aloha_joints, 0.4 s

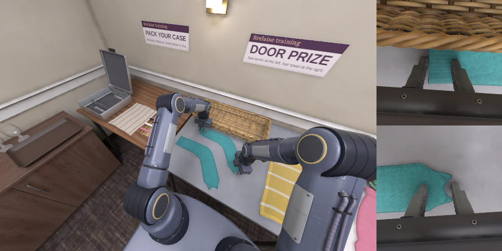R joints -30 51 -16 105 -12 30 87, 443 -60 813, 4 2 -100, -85 -53 -5, 37. L joints 7 60 3 64 -24 57 7, 613 237 813, 0 -5 -100, -2 -100 5, 36. Torso joints 505. Base. Camera 41 39 1518, 59 33 -74, 49 -87 0
[0.116, 1.045, 0.053, 1.109, -0.415, 0.997, 0.118, 0.33, -0.529, 0.895, -0.284, 1.829, -0.202, 0.517, 1.524, 0.33, 0.505, 0.000, 0.000, 0.000]

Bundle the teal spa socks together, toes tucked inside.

[0.098, 1.052, 0.053, 1.115, -0.412, 0.993, 0.138, 0.15, -0.525, 0.915, -0.278, 1.788, -0.197, 0.532, 1.521, 0.00, 0.505, 0.000, 0.000, 0.000]
